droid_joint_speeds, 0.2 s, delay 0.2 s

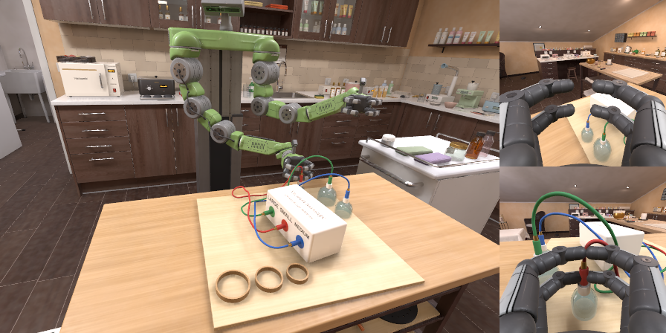R joints -47 18 24 47 69 70 -19, 666 114 95, 98 -21 2, -21 -98 2, 0, tips 19 -3 129, 18 11 129, -18 11 130, -18 -9 130. L joints 32 0 74 44 103 -81 52, 678 306 328, 83 -56 2, -56 -83 -2, 20, tips 19 18 131, 18 -18 130, -18 -18 131, -18 18 131. Torso joints 664. Base. Camera 1339 -357 479, -85 34 -41, 35 94 5

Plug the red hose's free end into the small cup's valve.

[0.00, 0.01, 0.00, -0.01, 0.00, 0.00, 0.00, 1.00, 0.000, 0.000, 0.000, 0.000, 0.000, 0.000, 0.000, 0.000, 0.000, 0.000, 0.000, 0.000, 0.00, 0.00, 0.00, 0.00, 0.00, 0.00, 0.00, 0.84, 0.000, 0.000, 0.000, 0.000, 0.000, 0.000, 0.000, 0.000, 0.000, 0.000, 0.000, 0.000, 0.000, 0.000, 0.000, 0.00]
